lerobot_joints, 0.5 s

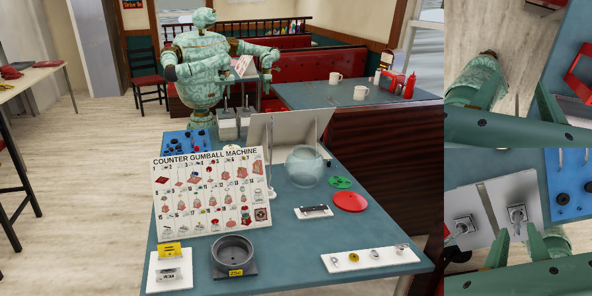R joints 90 31 -77 104 -138 124 57, 473 -116 239, 0 1 -100, -49 -87 -1, 28. L joints 74 60 -70 122 118 -117 -20, 413 265 179, 0 0 -100, 87 -49 0, 56. Torso joints 302. Base. Camera 1827 -1095 778, -73 51 -46, 59 81 -4
{"right_j1.pos": 90.5, "right_j2.pos": 31.0, "right_j3.pos": -77.0, "right_j4.pos": 103.7, "right_j5.pos": -138.1, "right_j6.pos": 123.9, "right_j7.pos": 57.4, "right_grip.pos": 25, "left_j1.pos": 74.2, "left_j2.pos": 59.8, "left_j3.pos": -70.1, "left_j4.pos": 122.0, "left_j5.pos": 118.1, "left_j6.pos": -117.2, "left_j7.pos": -20.3, "left_grip.pos": 51, "t1.pos": 302.1, "forward.pos": 0.0, "left.pos": 0.0, "turn_left.pos": 0.0}

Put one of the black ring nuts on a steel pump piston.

{"right_j1.pos": 96.2, "right_j2.pos": 35.6, "right_j3.pos": -77.2, "right_j4.pos": 106.9, "right_j5.pos": -133.4, "right_j6.pos": 126.5, "right_j7.pos": 47.5, "right_grip.pos": 51, "left_j1.pos": 74.2, "left_j2.pos": 59.7, "left_j3.pos": -70.1, "left_j4.pos": 122.0, "left_j5.pos": 118.1, "left_j6.pos": -117.2, "left_j7.pos": -20.3, "left_grip.pos": 51, "t1.pos": 302.1, "forward.pos": 0.0, "left.pos": 0.0, "turn_left.pos": 0.0}
